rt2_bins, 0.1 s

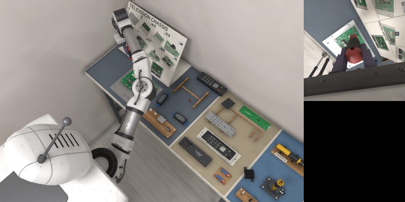R 739 408 193, -1 -3 -100, 94 -35 0, 31. Base. Camera 245 -395 1282, 28 41 -87, 70 -71 -10

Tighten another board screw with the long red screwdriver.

0 128 128 128 128 128 87 205 128 128 128
